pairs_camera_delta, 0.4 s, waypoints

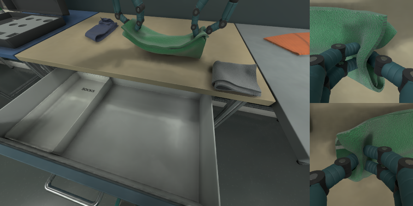R 142 -223 320, -27 46 84, -92 -39 -7, 4, tips 0 -11 146, 12 10 147, -12 10 147. L -69 -272 363, 29 61 74, -91 -6 40, 5, tips 0 14 144, 12 -9 146, -12 -8 146. Base. Head 15 54. Camera 373, 0 -59 -81

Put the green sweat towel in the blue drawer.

R: position x=-47 y=+117 z=-81 rotation rx=-2.0 ry=+1.2 rz=-2.9 grip=-4 thumb thumb_x=+0 thumb_y=+24 thumb_z=-13 index index_x=+0 index_y=-18 index_z=-8 middle middle_x=+0 middle_y=-18 middle_z=-9 | L: position x=-56 y=+119 z=-85 rotation rx=-0.2 ry=-3.5 rz=+0.9 grip=-5 thumb thumb_x=+0 thumb_y=-19 thumb_z=-9 index index_x=+0 index_y=+16 index_z=-7 middle middle_x=+0 middle_y=+17 middle_z=-8 | base forward=+0 left=+0 turn_left=+0.0 | head pan=+0.0 tilt=-0.1
